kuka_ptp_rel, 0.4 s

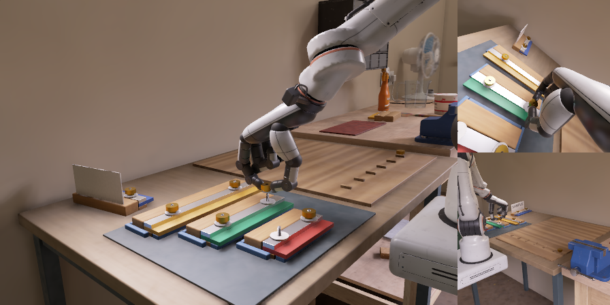R joints -51 -13 138 -60 47 72, 412 270 54, -1 0 -100, 100 0 -1, 8, tips 24 45 154, 25 84 157, 9 64 89, -14 61 80, -31 59 72. Torso joints 435. Camera -38 858 317, 67 -71 -24, -73 -68 -4

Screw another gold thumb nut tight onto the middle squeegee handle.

PTP_REL {A1 0.22, A2 0.11, A3 0.47, A4 -0.31, A5 -0.61, A6 0.64}
GRIP(0.0)
